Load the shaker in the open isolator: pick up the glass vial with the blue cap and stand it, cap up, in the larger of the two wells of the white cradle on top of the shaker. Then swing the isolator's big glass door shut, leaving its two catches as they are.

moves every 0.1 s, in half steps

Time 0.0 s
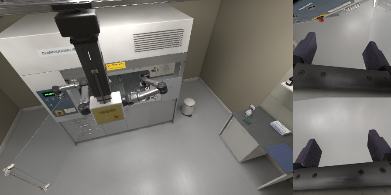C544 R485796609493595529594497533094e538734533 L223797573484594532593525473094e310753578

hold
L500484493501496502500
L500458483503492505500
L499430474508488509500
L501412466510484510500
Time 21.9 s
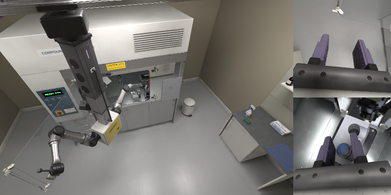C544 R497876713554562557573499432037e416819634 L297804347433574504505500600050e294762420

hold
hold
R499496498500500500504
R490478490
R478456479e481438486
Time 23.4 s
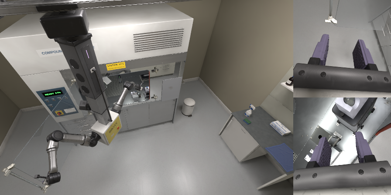C544 R472864685528572564587509451050e436777600 L283818343427565522523494597050e294766410

R461514449490468521500 L454548485506518513500
R460512448493468522500e530486455 L453550488507518514500
R460512448493468522500e535490455 L453550488509518513500
R461512446490468521500e526494463 L454550485508518512500
R460512445492466520500e521496467 L454550485506516513500
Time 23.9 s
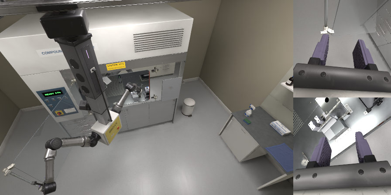C544 R462867671495579561595523477050e444773588 L270832340425554539540491591050e294772397

R456512443493466519500e505492479 L454548485507516514500
R456512438497464517500e473482504 L456548484507518514500
R455510437499464513500e450478522 L456550484507518514500
R453508435504464509500e446480527 L456550484507518514500
R453506435511464505500e447484526 L457548483507518514500
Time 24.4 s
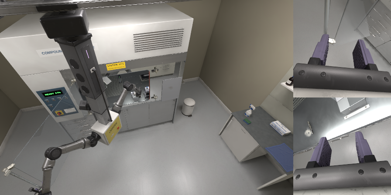C544 R449870654467577555593534509050e437769588 L258845335427541555556491582050e295784382

R455506434514464500500e450488526 L457548483507518514500
R457504437518466495500e455490523 L458548485507518514500
R458502439522468493500e460492520 L460546484507518514500
R461502442523472492500e468496517 L460546484507516514500
R462502444525474490500e477498513 L459548482507516514500e492586460
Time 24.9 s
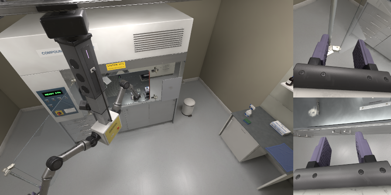C544 R438870637455568557588524541050e426766593 L247858331433527569570494571050e295802369

R461502446527474489500e486500507 L460548484507518514500e491596462
R461502446527474489500e490502510 L463546484507516514500e503600462
R464500447525474490500e485508520 L467540484506514513500
R469500454522476490500e481512530 L472534487505512511500
R475502464517482493500e481516532 L480526492503508508500
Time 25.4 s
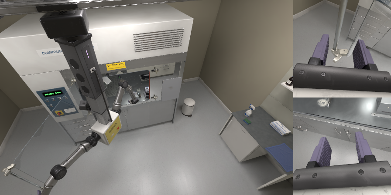C544 R429870623448560561578504563050e422767598 L238868327441515579580499560050e297827359

R484502477511488495500e485514527 L488516493502504506500
R492500488e491508516 L494506494
Re499502506
hold
hold
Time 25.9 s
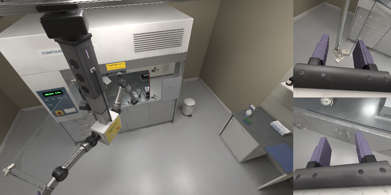C544 R427870621447558561576500566050e420769601 L237870327442514580581500559050e298834358

L486500519
L470500542499500498497
L455500562
L447500572
L447500575
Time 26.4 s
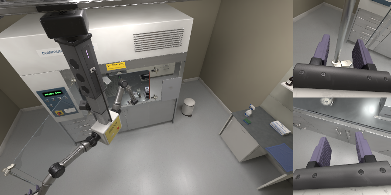C544 R427870621447558561576501565050e420769601 L227870340442514580581500559047e293824362

L451500570500500500496
L460500556
L474500540499500498497
L486500519
hold
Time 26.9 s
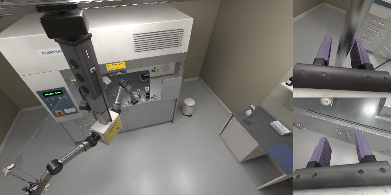C544 R427870621447558561576501565050e420769601 L219870352442515580581500559040e290817366

hold
L500500500500500500496
L500500500
L500500500500500500496
hold
